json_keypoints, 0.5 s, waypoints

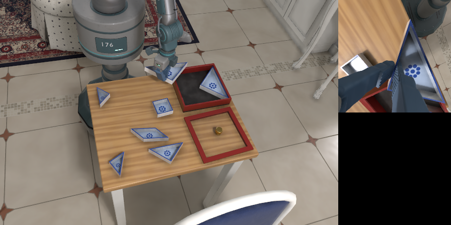R 407 218 77, 0 -1 -100, -79 61 -1, 2. Base. Camera 1236 45 1007, -56 15 -81, 13 99 9
{"arm": {"points": [407.3, 218.9, 196.6, 416.4, 210.8, 76.7, 398.6, 224.6, 76.5]}, "base": [0.0, 0.0, 0.000]}

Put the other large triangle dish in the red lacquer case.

{"arm": {"points": [393.6, 341.2, 188.1, 400.9, 335.9, 68.0, 384.9, 348.0, 68.2]}, "base": [-0.1, 0.0, 0.000]}
